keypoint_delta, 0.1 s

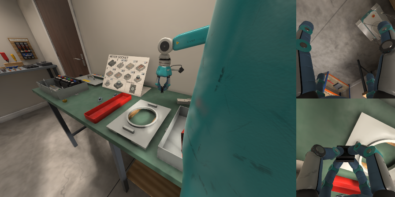R 82 231 523, -1 100 0, -79 -1 -61, 17, tips 0 -14 120, 15 0 122, 0 16 122, -15 0 122. L -470 -79 -70, 0 100 0, 50 0 87, 126, tips 0 73 123, 73 0 123, 0 -73 123, -73 0 123. Base. Head -60 30. Camera 368, 0 50 87, 100 0 0

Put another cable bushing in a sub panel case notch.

R447499483487501493515501505t500533470i456500445m500456448r544500446 L500500500 B500500500 E500500
